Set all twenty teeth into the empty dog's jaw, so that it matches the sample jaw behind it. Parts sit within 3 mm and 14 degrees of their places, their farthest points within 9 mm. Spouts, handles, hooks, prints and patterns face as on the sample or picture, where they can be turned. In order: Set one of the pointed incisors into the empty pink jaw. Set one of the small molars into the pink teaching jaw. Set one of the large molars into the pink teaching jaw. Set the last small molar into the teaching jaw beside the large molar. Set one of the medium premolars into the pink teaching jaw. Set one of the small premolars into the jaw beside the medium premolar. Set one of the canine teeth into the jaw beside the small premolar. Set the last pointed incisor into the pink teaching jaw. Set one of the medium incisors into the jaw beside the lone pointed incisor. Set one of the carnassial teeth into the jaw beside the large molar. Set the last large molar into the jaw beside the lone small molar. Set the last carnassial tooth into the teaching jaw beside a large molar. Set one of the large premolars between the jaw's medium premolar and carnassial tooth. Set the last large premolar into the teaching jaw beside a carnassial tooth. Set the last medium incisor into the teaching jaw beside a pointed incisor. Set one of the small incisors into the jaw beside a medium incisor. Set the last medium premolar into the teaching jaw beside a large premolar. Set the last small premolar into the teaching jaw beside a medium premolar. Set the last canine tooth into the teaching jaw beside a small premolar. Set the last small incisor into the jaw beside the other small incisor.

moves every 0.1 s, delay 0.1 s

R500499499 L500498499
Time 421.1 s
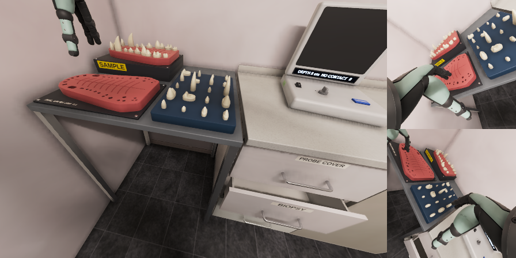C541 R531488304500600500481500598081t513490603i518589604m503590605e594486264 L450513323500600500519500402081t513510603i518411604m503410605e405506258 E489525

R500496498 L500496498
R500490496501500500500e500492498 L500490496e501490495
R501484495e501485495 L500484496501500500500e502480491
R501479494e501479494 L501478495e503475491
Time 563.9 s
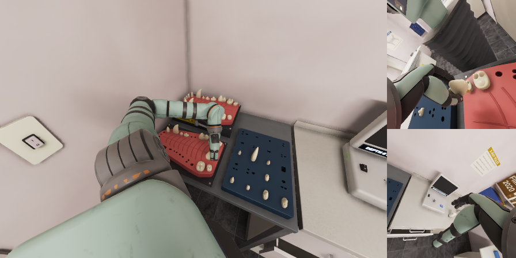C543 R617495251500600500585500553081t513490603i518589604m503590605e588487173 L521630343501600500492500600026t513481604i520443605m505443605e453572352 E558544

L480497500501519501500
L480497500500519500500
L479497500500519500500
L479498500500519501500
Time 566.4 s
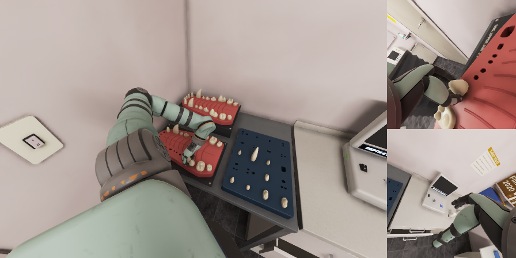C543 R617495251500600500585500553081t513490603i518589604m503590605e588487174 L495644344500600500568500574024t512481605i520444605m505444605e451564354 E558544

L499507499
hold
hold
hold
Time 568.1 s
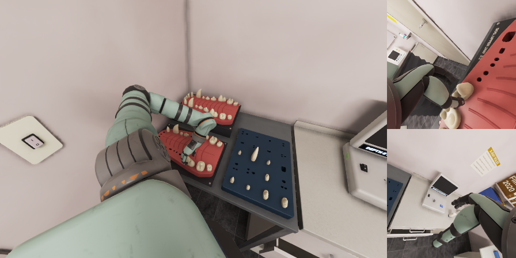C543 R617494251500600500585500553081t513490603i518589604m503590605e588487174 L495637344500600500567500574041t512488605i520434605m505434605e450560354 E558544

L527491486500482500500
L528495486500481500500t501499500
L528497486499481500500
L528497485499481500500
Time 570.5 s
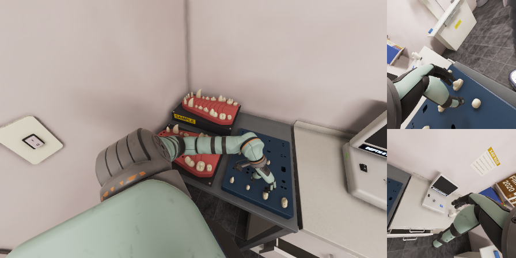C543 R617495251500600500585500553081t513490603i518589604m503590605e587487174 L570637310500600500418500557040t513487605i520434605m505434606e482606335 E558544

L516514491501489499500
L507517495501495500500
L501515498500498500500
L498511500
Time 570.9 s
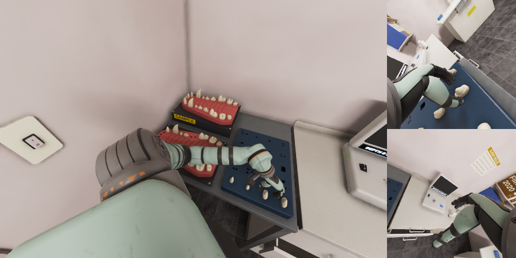C543 R617495251500600500585500553081t513490603i518589604m503590605e587487174 L578644307500600500409499542040t513487605i520434605m505434606e487611329 E558544

L498505500
hold
hold
L499500499t500497500i500503500m501503500
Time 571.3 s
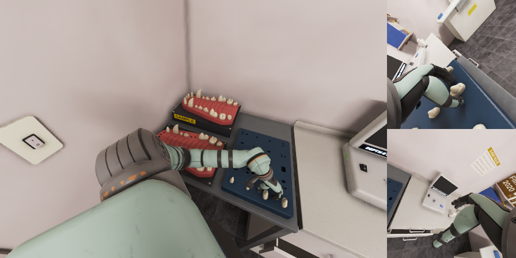C543 R617495251500600500585500553081t513490603i518589604m503590605e587487174 L578647307500600500409500541040t513487605i520434605m505434606e486613327 E558544

L499501499t500495500i500505500m501505500
L499501499i500505500m500506500
Lt500495500i500505500m500506500
Lt500496500i500505500m500506500
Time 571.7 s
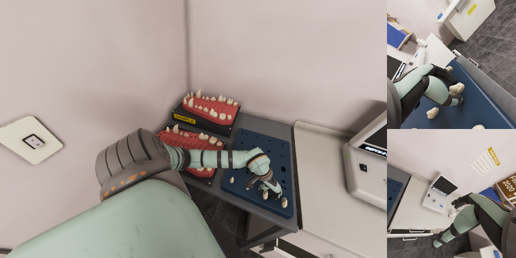C543 R617495251500600500585500553081t513490603i518589604m503590605e587487174 L578648307500600500409500541031t513483605i520439605m505439606e486613327 E558544

Lt500496500i500505500m500506500
Lt500496500i500505500m500506500
Lt500495500i500505500m500506500
Lt499495500i500505500m500506500
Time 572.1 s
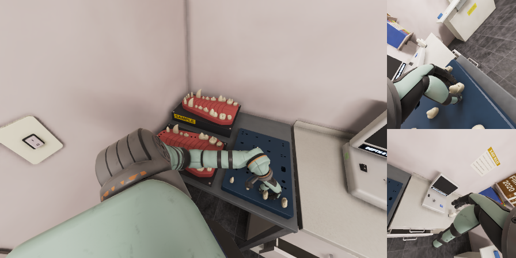C543 R617495251500600500585500553081t513490603i518589604m503590605e587487174 L578648306500600500409500541020t513478605i520444605m505446606e486613327 E558544

Lt499495500i500506500m500506500
Lt499500500i499506500m500501499
L499498500t500497499i499501499m500503498
L499493500t501492498i499502499m500505498
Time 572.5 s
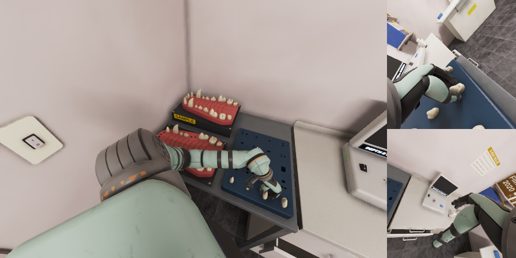C543 R617495251500600500585500553081t513490603i518589604m503590605e587487174 L578648307500600500409500541016t513477605i520449606m506449606e486613327 E558544

L499487500t501487496i499503498m499506497
L498480501t501486496i499505498m499507497
L495476504500502500500
L486478513500507500500
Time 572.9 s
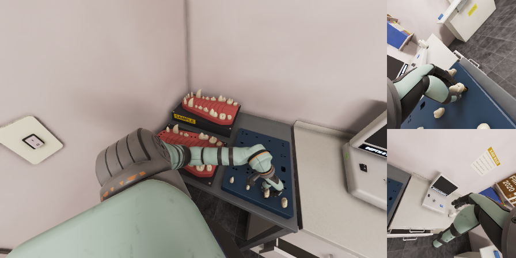C543 R617495251500600500585500553081t513490603i518589604m503590605e587487174 L577641307500600500409500542014t513475605i520449605m505449606e487611329 E558544

L476483524500511500500
L469488532500514500500
L465491537500516500500
L462494539500517500500
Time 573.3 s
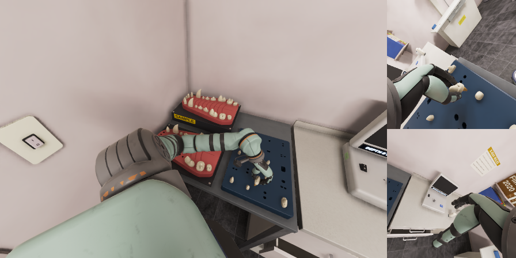C543 R617495251500600500585500553081t513490603i518589604m503590605e587487174 L567635318500600500418500557014t513475605i520449605m505449606e479605337 E558544

L462496539500517500500
L463497539500517501500
L464497539500517501500
L464497538500517501500
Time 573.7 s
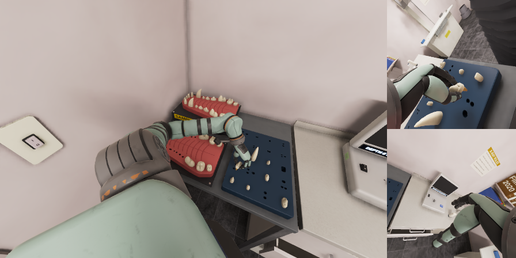C543 R617495251500600500585500553081t513490603i518589604m503590605e588487173 L550633335501600500435500576014t513475605i520449605m505449606e467595345 E558544

L463497538501517501500
L463498539501518500500
L463498539500518500500e492477509
L463497538500517501500e495478508
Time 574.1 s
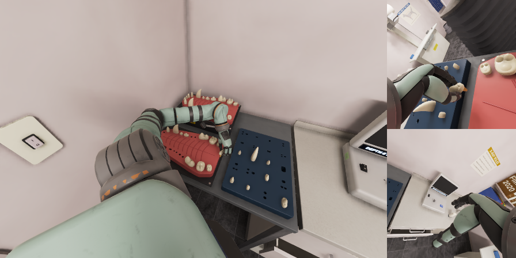C543 R617495251500600500585500553081t513490603i518589604m503590605e588487173 L534633352501600500458500591014t513475605i520449605m505449606e460583350 E558544

L463497538501517501500
L463497538501517501500t499488497
L464498537501517501500
L466499535501516501500
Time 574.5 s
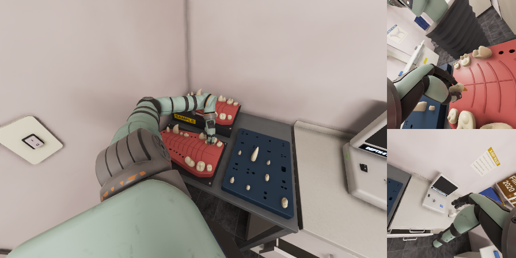C543 R617495251500600500585500553081t513490603i518589604m503590605e588487173 L518632369501600500482500598014t513475605i520449605m505449606e458573354 E558544

L468500533501515501500
L471501529501513501500
L475503524501511501500
L480505519501510501500
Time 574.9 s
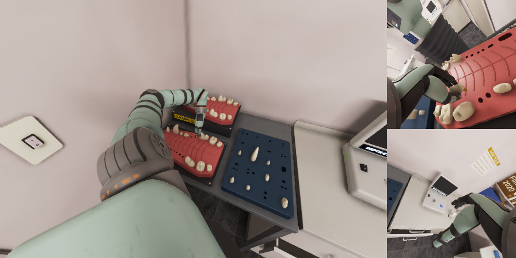C543 R617495251500600500585500553081t513490603i518589604m503590605e588487173 L505632383501600500503500600014t512475605i520449605m505449606e462567356 E558544

L485506515501508501500
L491507508
L495507503501502501500
L498504500
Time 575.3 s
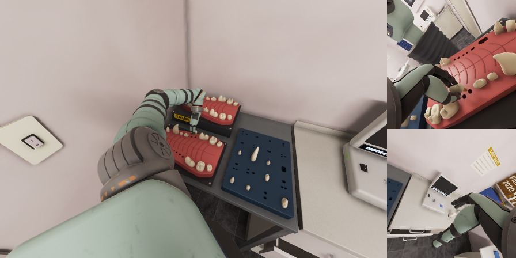C543 R617495251500600500585500553081t513490603i518589604m503590605e588487173 L500636389500600500512500599014t512475605i520449605m505449606e466567357 E558544

hold
hold
hold
L499500498500499500500t502482494i499507498m500509497
L499502498t502477491i499510497m500511495
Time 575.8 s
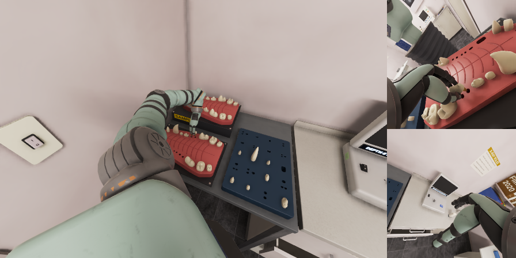C543 R617495251500600500585500553081t513490603i518589604m503590605e588487173 L499637389500600500513500599014t512475605i520449605m505449606e467567357 E558544

L499505499
L499507499m499512495
L500509498500499500500t502478492
L500511498
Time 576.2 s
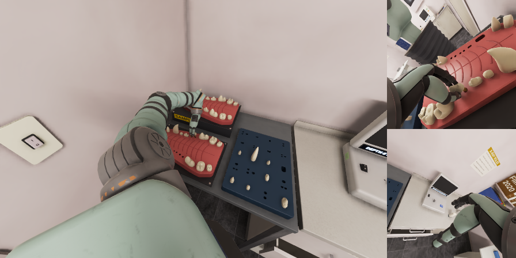C543 R617495251500600500585500553081t513490603i518589604m503590605e588487173 L499640389500600500512500599013t512474604i521449605m506449606e468569356 E558544

L500511498
L500510498
L499508499
L499507499
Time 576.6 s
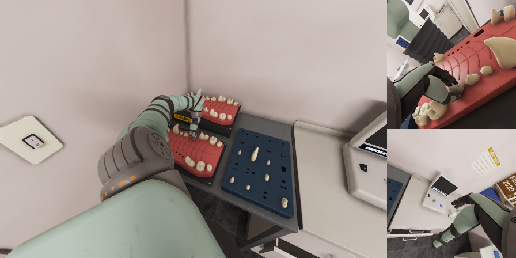C543 R617495251500600500585500553081t513490603i518589604m503590605e588487174 L499645389500600500511500599013t512474604i521449605m506449606e470572356 E558544

hold
hold
hold
Lt504477492
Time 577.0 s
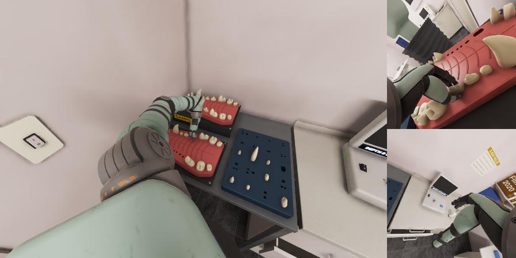C543 R617495251500600500585500553081t513490603i518589604m503590605e588487174 L499646390500600500511500599013t512475604i520450605m506450605e471573356 E558544

Lt503483494i498507497m499509496
L499503499t501494498i499502499m500503499
L499502499t500501500i500499500m500499500
L500501499t500501500
L500499500t500501500i501498500m500498500
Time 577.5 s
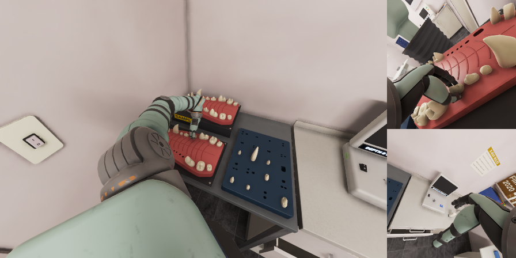C543 R617495251500600500585500553081t513490603i518589604m503590605e588487174 L499646389500600500511500599015t512476604i520449605m506449605e471573356 E558544

Lt500502500i500497500m500497500
L499497499t500505500i500494500m500493500
L499492498t500507500i500492500m500491500
L500487497t500504500i500494500m500494500
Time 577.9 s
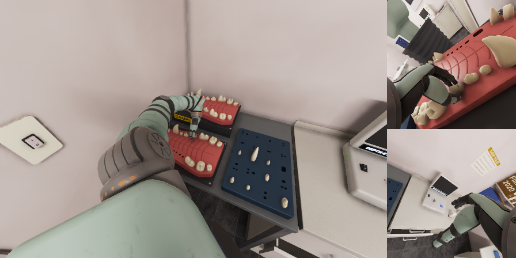C543 R617495251500600500585500553081t513490603i518589604m503590605e588487173 L499645389500600500511500599022t512479604i520445605m506444605e471573356 E558544

L502481495t501501500i500497500m500498500
L506477492500498500500
L515480483500493500500
L524487474500490500500t500499500e487503497
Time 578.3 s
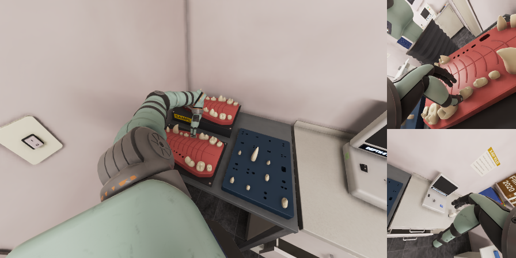C543 R617495250500600500585500553081t513490603i518589604m503590605e588487173 L502637387500600500509500600029t513482604i521440605m506440605e467568356 E558544

L531492468500488499500
L536496464500486499500
L537498462499485499500
L537499462499485499500
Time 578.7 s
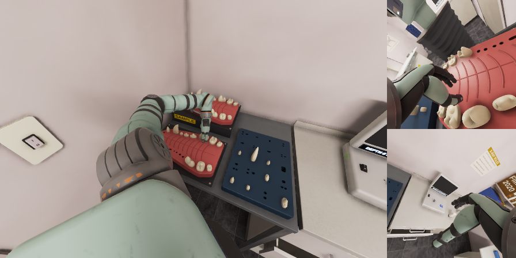C543 R617495251500600500585500553081t513490603i518589604m503590605e588487173 L516635373500600501490499599028t513481604i521440605m506440605e462571355 E558544

L538499462499485499500
L538499462499485499500
L537499462500485500500e508526491
L538499462500485500500
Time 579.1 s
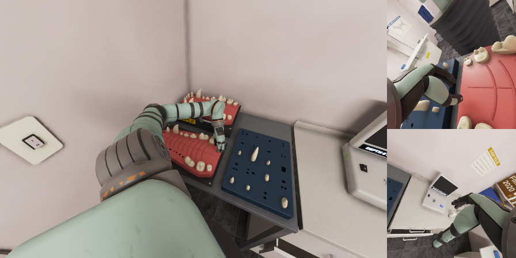C543 R617495251500600500585500553081t513490603i518589604m503590605e588487173 L533635357500600501468499595028t513481604i521440605m506440605e462579352 E558544

L537499462499485499500
L537499462499486499500
L537500462500486499500
L537499462500485499500
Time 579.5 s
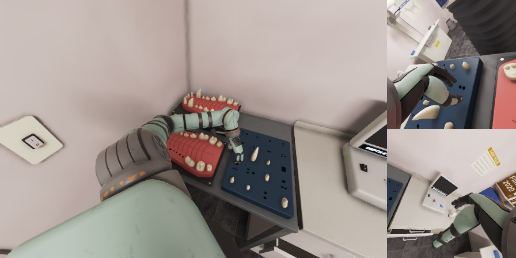C543 R617495251500600500585500553081t513490603i518589604m503590605e587487174 L549635341499600500448499585028t513481604i521440605m506440605e468590348 E558544

L538499462500485499500
L538499462500486499500
L537499462500486499500e528521482
L537499462500485499500
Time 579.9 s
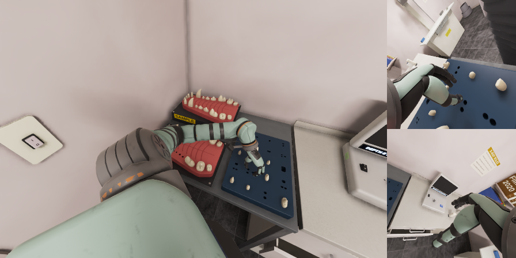C543 R617495251500600500585500553081t513490603i518589604m503590605e587487174 L566635325499600500430499572028t513481604i521440605m506440605e479598343 E558544

L537500463500485499500
L537500463500486499500
L534501465500487499500
L531503468500488500500
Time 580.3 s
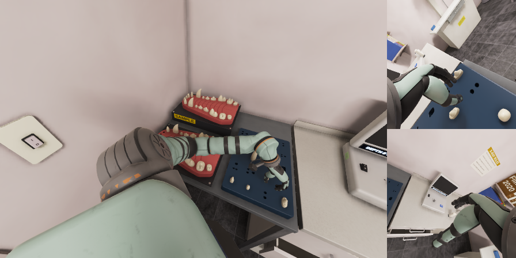C543 R617494251500600500585500553081t513490603i518589604m503590605e587487174 L583636310500600500416500555028t513481604i521440605m506440605e492605334 E558544

L526507473501490500500
L520512479501492499500
L512516487500495499500
L504518495
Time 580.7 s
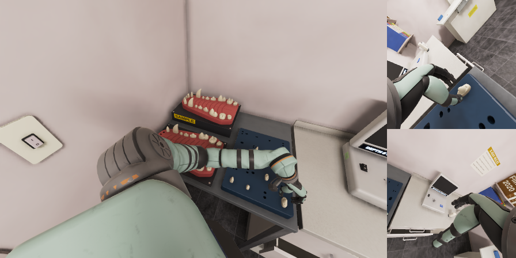C543 R617495251500600500585500553081t513490603i518589604m503590605e587487174 L594640300500600500409500542028t513481604i521440605m506440605e503609326 E558544

L499514499
L498510500
L499505500
hold
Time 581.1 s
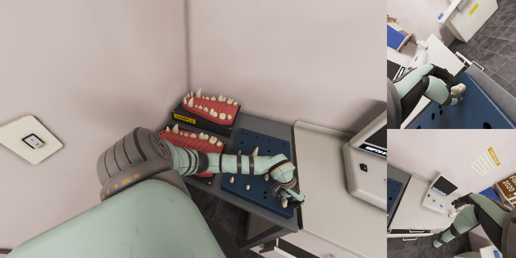C543 R617494251500600500585500553081t513490603i518589604m503590605e587487174 L594646299500600500409500542028t513481604i521440605m506440605e503611322 E558544

hold
hold
L498500499t500495500i499504500m500505500
L498501499
